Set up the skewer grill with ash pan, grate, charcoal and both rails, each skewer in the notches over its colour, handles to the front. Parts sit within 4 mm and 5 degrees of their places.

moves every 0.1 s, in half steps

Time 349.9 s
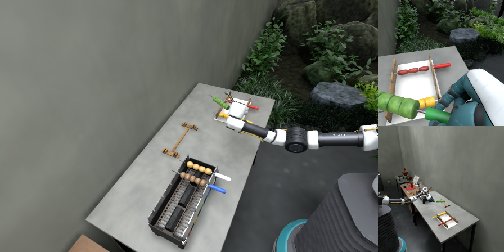C544 R545701485465580549582500557005t515532624i515560626m506544568r490540560l480537556e609690414

B495546578
B494547580
B494547579
R505494496 B495544576
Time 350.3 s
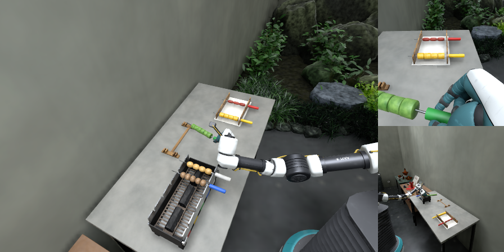C544 R518701429455580540567500575005t515532624i515560626m506544568r490540560l480537556e597690375

B496541571
B496537564
B497532554
B498526544
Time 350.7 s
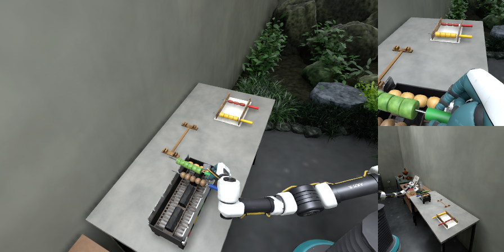C544 R506701380448580531551500586005t515532624i515560626m506544568r490540560l480537556e593689342

B498519533
B499512520
B500505508
hold
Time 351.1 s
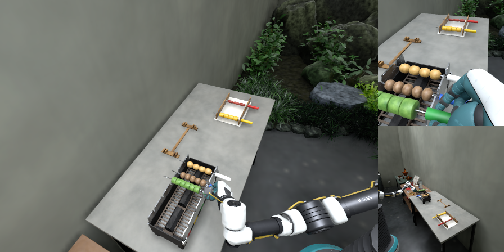C544 R504701361446579527545500589005t515532624i515560626m506544568r490540560l480537556e594689330

hold
hold
hold
hold
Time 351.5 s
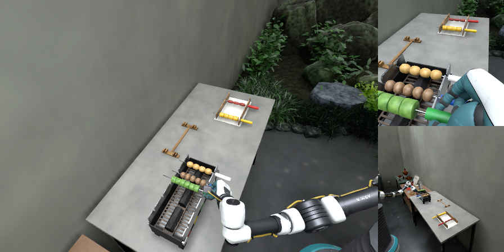C544 R504701362446580527546500589005t515532624i515560626m506544568r490540560l480537556e594689330

hold
hold
hold
R503506501
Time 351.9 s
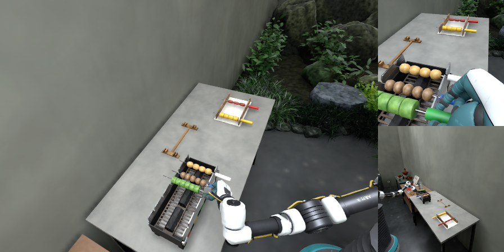C544 R504701362446580527545500589005t515532624i515560626m506544568r490540560l480537556e594689330

R503516501
R503524503
R503524503
R503526503
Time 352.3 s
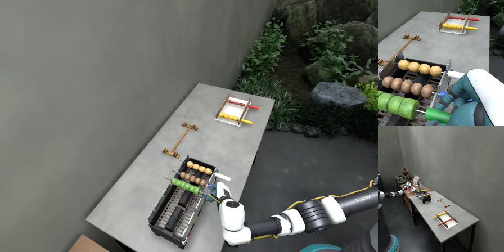C544 R503706363446580527546500589005t515532624i515560626m506544568r490540560l480537556e594691330

R503528503
R503528501
R503526501500500500500
R504526499
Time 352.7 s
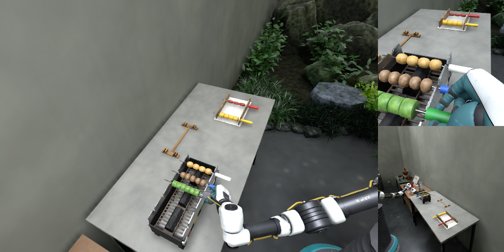C544 R503712363446580527546500589005t515532624i515560626m506544568r490540560l480537556e595693331

R504528499
R504524499
R504518499
R504508499
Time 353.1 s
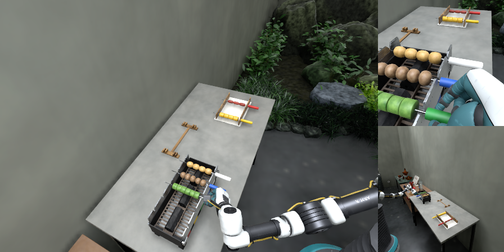C544 R503718363446580527545500589005t515532624i516560626m506544568r490540560l480537556e596695331

R504502499
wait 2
Rt501505499i501495499
Rt499500500i499500500
Rt500498500i500502500
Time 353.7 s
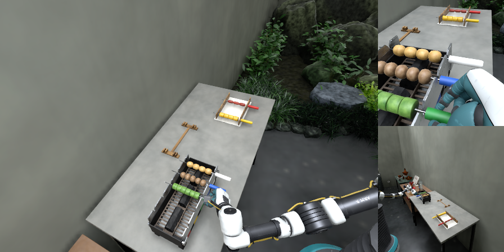C544 R503718363446580527545500589006t516531625i515560626m506544568r490540560l480537556e596696331

Rt500496500i500504500
Rt500490500i500511499m500500501r500500502l500500501
Rt500492500m500500502r500500503l499501502
Rt500496500i500506500m500500502r500501503
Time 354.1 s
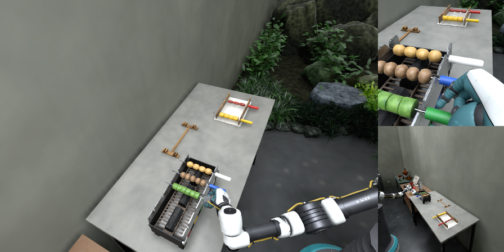C544 R503719363446580527545500589019t515523625i516570625m506544569r490540562l479537557e596696331

Rm500500502r500501503l500501502
Rt500501500m500500502r500500502
Rm500500502r499500503
Rm500500502r499500503l500501501
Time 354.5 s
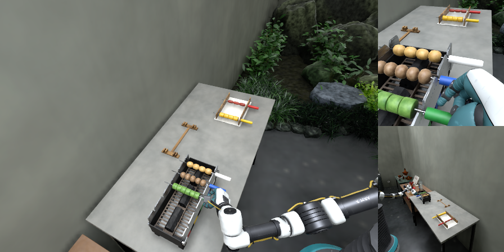C544 R503718363446580527545500589020t515523625i516571626m506544572r490540565l479538559e596696331

Rm500500502
R502486499r500500502
R502472499m500500501
R504456499
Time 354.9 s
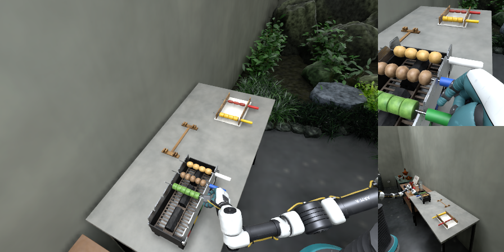C544 R503717363446580527545500589019t515523625i516571626m506544574r490540567l479539560e596695331

R504442499r500500499
R504438499
R502440499
R504456499
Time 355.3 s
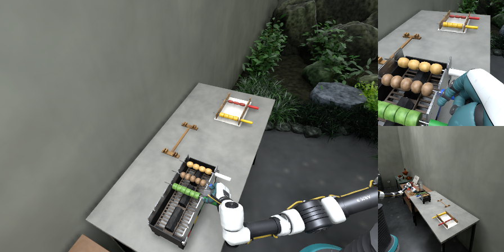C544 R503706363446580527545500589019t515523625i516571626m506544574r490540567l479539560e594691330

hold
hold
hold
B500500499
B500497492
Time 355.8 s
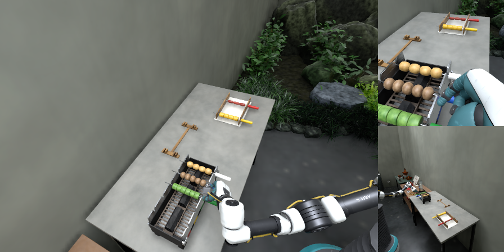C544 R503704363446580527546500589019t515523625i516571626m506544574r490540567l479539560e594690330

B499491479
R503496503 B498485464
B498479451
B497474439
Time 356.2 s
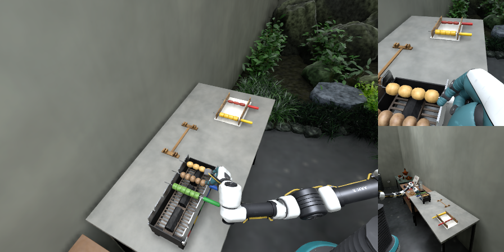C544 R508703386449580533554500584019t515523625i516571626m506544574r490540567l479539560e595690345

B496471431
B496470426
B496469425
B496470428
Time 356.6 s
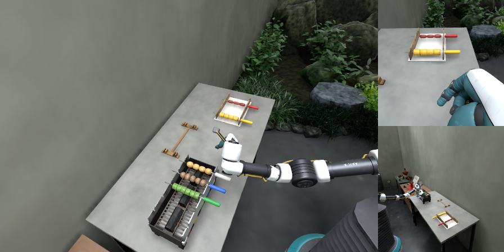C544 R527704436457580542570500571019t515523625i516571626m506544574r490540567l479539560e603690378

B496472432
B497476442
B498480453
B498486466
